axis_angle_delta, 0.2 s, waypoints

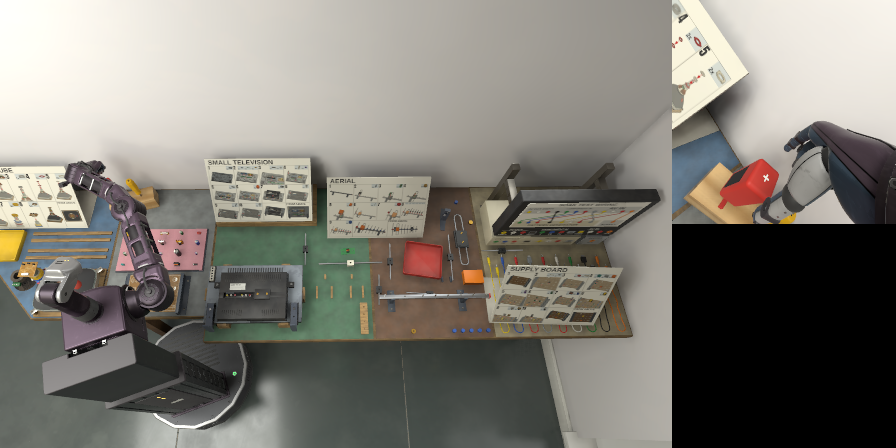R 690 11 1022, 0 -7 -100, 100 -6 0, 50, tips 13 -5 104, 12 80 106, 5 36 62, -8 34 56, -18 32 50. Base. Camera -472 -549 2472, 40 -16 -90, -34 -94 1

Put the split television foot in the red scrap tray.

position: -0.6 -1.2 1.0; rotation: 0.90 0.17 -0.39 0.7; gripper: 3.6; thumb: 0.0 1.3 0.0; index: 0.0 -1.0 0.0; middle: 0.0 0.0 0.0; ring: 0.0 0.0 -0.1; little: 0.0 0.0 -0.1
base: 0.0 0.0 0.0
